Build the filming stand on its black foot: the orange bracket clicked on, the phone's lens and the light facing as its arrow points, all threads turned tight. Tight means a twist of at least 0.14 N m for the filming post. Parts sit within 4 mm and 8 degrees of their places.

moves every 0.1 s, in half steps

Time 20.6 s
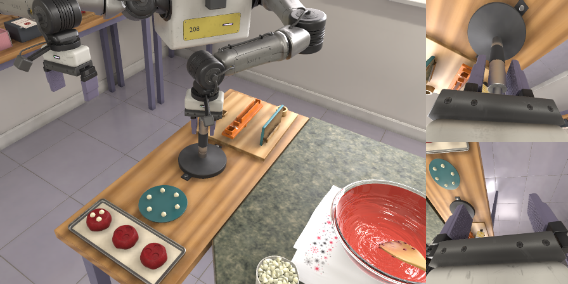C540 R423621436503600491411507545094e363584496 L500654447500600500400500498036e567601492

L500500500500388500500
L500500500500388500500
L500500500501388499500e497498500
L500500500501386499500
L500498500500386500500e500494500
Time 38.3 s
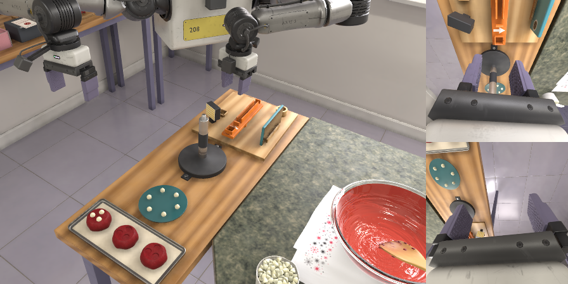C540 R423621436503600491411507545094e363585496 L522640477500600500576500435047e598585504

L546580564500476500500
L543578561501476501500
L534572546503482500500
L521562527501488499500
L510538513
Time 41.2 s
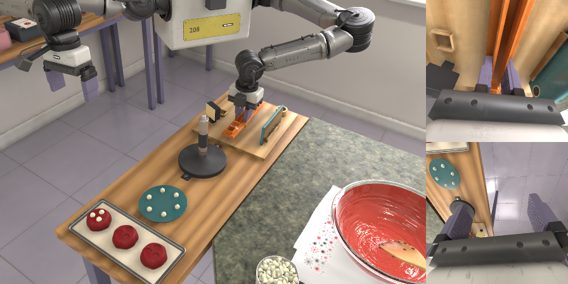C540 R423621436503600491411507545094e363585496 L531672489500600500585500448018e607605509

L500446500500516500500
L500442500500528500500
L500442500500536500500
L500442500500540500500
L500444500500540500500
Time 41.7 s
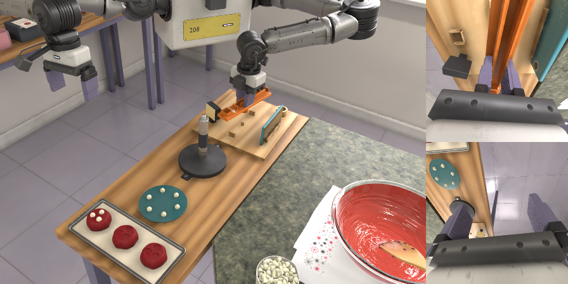C540 R423621436503600491411507545094e363585496 L531657489500600500569500428018e608595510

L500444500500540500500
L499444499500540500500
L499446499500538500500e499464504
L499448496500538500500e499466504
L497452494500540500500e497472503
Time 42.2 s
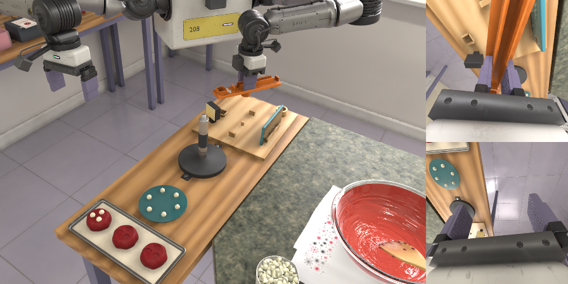C540 R423621436503600491411507545094e363584496 L531643489500600500539500408018e609586511

L493456490500540500500e494478500
L490460487500538500500
L487462484500538500500
L486468480500540500500
L483472477500540500500
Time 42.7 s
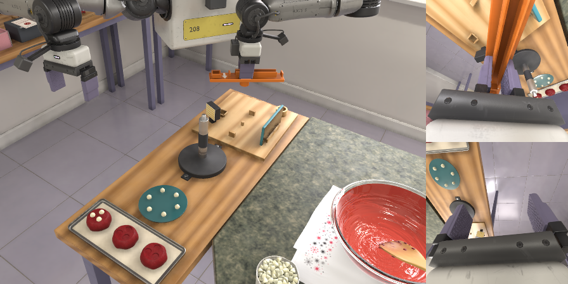C540 R423621436503600491411507545094e363584496 L528633486500600500508500400018e606582510

L480476474500540500500
L478480472500540500500
L476484467500538500500
L473488464500538500500
L472492460499540501500
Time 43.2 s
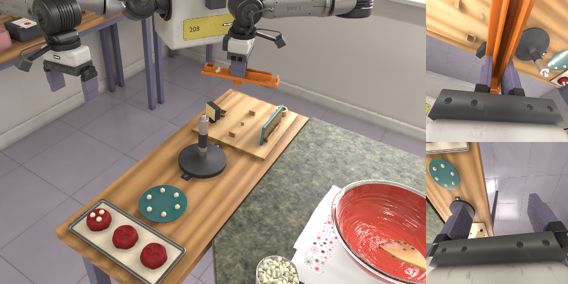C540 R423621436503600491411507545094e363584496 L522627477500600501468501405018e599582505

L469498457497540500500e463502480
L468500456499540499500e459504478
L466498454500540500500e456504478
L466500454499538501500
L466500454499538501500
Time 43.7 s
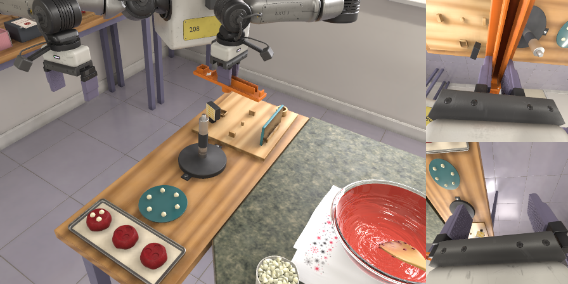C540 R423621436503600491411507545094e363584496 L514627465500600500436500423018e588583500

L468500456500540500500
L468498456499540499500
L466500454497540500500
L466500454499540501500
L466500454500540500500
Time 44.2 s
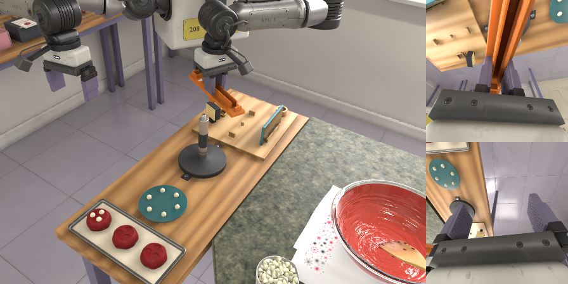C540 R423621436503600491411507545094e363584496 L505627453500600500413500451018e575586495

L469508460500534500500
L476522470499526501500
L486526480499518501500
L494514491
hold
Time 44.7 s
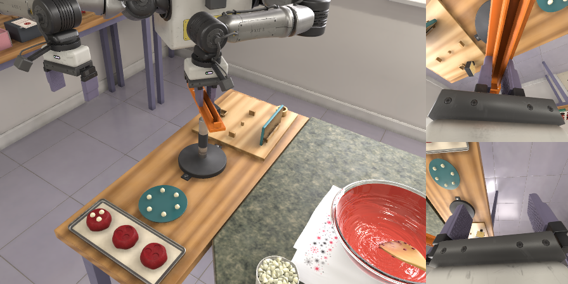C540 R423621436503600491411507545094e363584496 L500631446500600500404500471018e567589493

hold
hold
L500502503499500499500
L499506504e501494501
L499512504
L499516501
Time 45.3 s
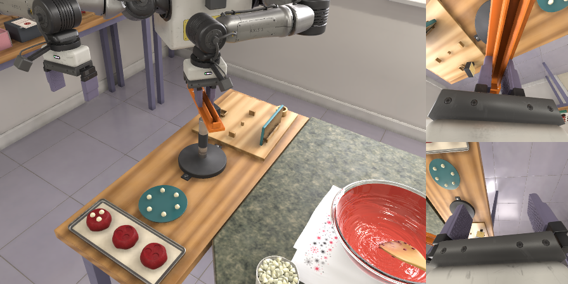C540 R423621436503600491411507545094e363585496 L499632447501600499404500471018e567589493

L500518500
L500518500
L500518500
L500518500
L500522500
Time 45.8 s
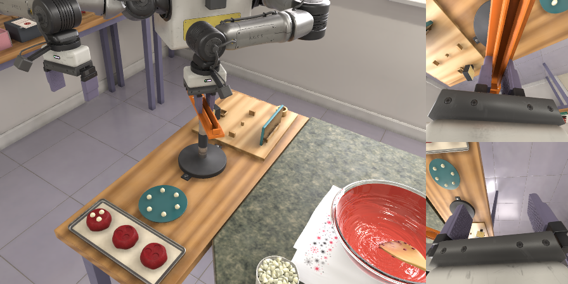C540 R423621436503600491411507545094e363585496 L499637447501600499404500471018e567592493

L500526500
L499536501
L500542500
L500544500
hold
hold
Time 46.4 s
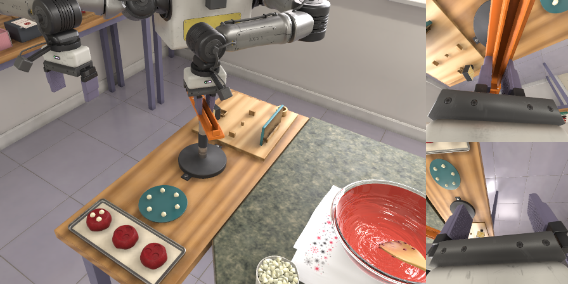C540 R423621436503600491411507545094e363584496 L499637447500600499404500471018e567593493

L500524500
L500508500
L500500500
L500496500
hold
hold
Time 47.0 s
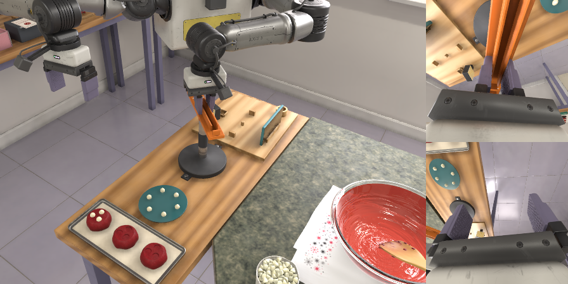C540 R423621436503600491411507545094e363585496 L499637447500600499404500471018e568593493

L500496500500500500526
hold
hold
hold
hold
hold
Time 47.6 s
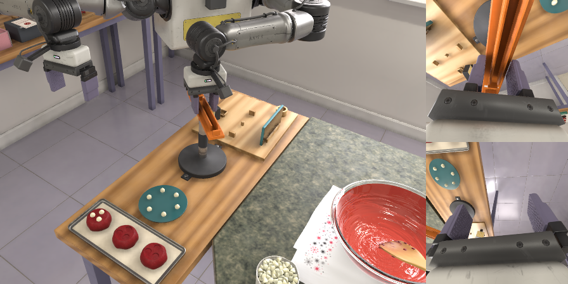C540 R423621436503600491411507545094e363585496 L499637447500600499404500471041e568592493

hold
hold
L500496500
L500474500e500478503
L504450501499502499500
